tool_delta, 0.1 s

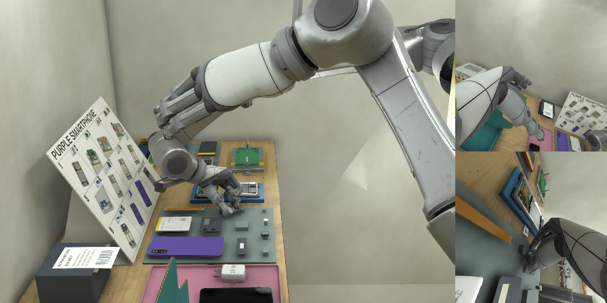R -4 642 1240, 55 81 -21, 38 -2 92, 4, tips 17 36 122, 19 65 124, 6 47 80, -10 43 71. L -38 212 720, -33 62 71, 89 -5 46, 104, tips 9 10 133, 25 -112 135, 7 -113 135, -11 -113 131. Base. Camera 653, -1 36 93, 100 4 0

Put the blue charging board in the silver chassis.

R500500500500500500496t500505501i500495500m500500500r500500500 L500500500500500500500 B500500500
